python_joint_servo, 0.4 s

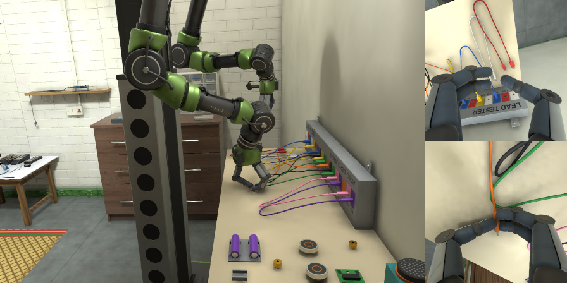R joints -25 -23 93 21 -90 43, 236 -127 797, 19 -7 -98, 91 -37 20, 0, tips 0 -7 124, 12 8 129, -12 10 130. L joints -21 -31 125 -40 -98 -86, 264 225 962, 0 0 -100, 23 97 0, 13, tips 0 15 129, 12 -14 131, -12 -15 131. Torso joints 801. Base. Camera 321 -1067 1225, -21 94 -27, 98 20 -5
right.servo_j([-0.441, -0.398, 1.617, 0.358, -1.567, 0.759])
right.gripper.move(0.000)
right.move_thumb(0.000, -0.007, 0.124)
right.move_index(0.012, 0.008, 0.129)
right.move_middle(-0.012, 0.010, 0.130)
left.servo_j([-0.370, -0.547, 2.175, -0.698, -1.703, -1.505])
left.gripper.move(0.013)
left.move_thumb(0.000, 0.015, 0.129)
left.move_index(0.012, -0.014, 0.131)
left.move_middle(-0.012, -0.015, 0.131)
torso.move(0.801)
base.move(0.000, 0.000, 0.000)

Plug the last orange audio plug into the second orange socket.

right.servo_j([-0.443, -0.407, 1.636, 0.355, -1.573, 0.763])
right.move_thumb(0.000, 0.008, 0.113)
right.move_index(0.012, -0.009, 0.118)
right.move_middle(-0.012, -0.008, 0.119)
left.servo_j([-0.370, -0.547, 2.176, -0.698, -1.704, -1.506])
left.move_index(0.012, -0.015, 0.130)
